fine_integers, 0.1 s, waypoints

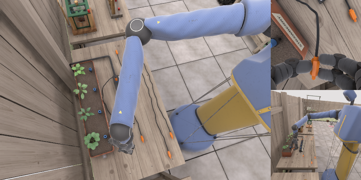R 831 -73 164, 15 7 -99, -73 69 -6, 9, tips 0 -18 157, 15 14 160, -15 14 159. Base. Camera 813 -19 1170, -19 -33 -93, -92 39 5
83067,-7285,16390,-11854,27328,105,901,0,-1751,15693,1517,1428,15953,-1517,1372,15944,0,0,0

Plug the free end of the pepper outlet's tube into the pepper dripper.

83338,-8339,17754,-9016,27751,575,0,0,261,14453,1517,-427,14904,-1517,-381,14894,-7,-10,-11
